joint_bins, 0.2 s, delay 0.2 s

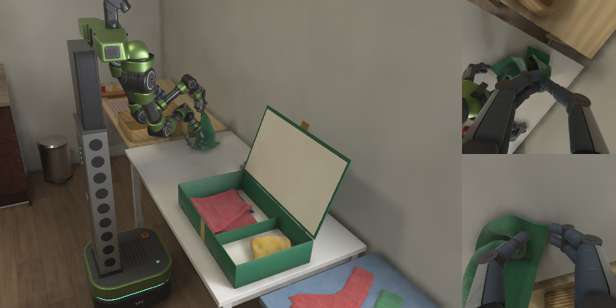R joints -49 26 65 -38 -76 -108, 508 163 40, 1 1 -100, -95 32 0, 32, tips 0 -25 146, 12 24 146, -12 24 146. L joints 5 13 110 -11 -76 -163, 606 287 202, 14 0 -99, 91 39 13, 0, tips 0 10 144, 12 -3 147, -12 -3 146. Torso joints 678. Base. Camera -358 -1929 1185, 42 78 -47, 89 -45 5

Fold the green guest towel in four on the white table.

128 134 116 126 127 138 64 128 128 128 128 128 128 128 128 128 128 128 128 128 128 128 0 128 128 128 128 128 128 128 128 128 128 128 128 128
